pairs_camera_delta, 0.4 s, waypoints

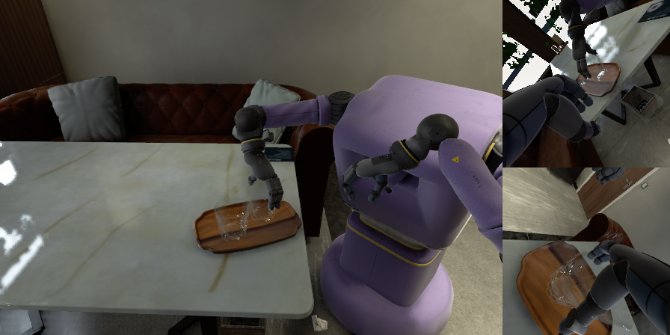R 29 71 856, -15 88 44, 51 45 -73, 83, tips 18 -20 100, 26 101 101, 7 101 101. L 254 61 722, -8 88 48, 97 17 -16, 28, tips 17 -18 106, 26 -62 106, 7 -62 106. Camera 596, -1 -85 -53

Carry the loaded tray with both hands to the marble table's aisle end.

R: position x=+3 y=-41 z=-20 rotation rx=+0.0 ry=+0.5 rz=+0.2 thumb thumb_x=-1 thumb_y=-6 thumb_z=-4 index index_x=+0 index_y=+6 index_z=-4 middle middle_x=+0 middle_y=+6 middle_z=-4 | L: position x=-30 y=-18 z=-11 rotation rx=+1.8 ry=+6.3 rz=+6.7 thumb thumb_x=+0 thumb_y=-1 thumb_z=-1 index index_x=+0 index_y=+0 index_z=+0 middle middle_x=+0 middle_y=+0 middle_z=+0
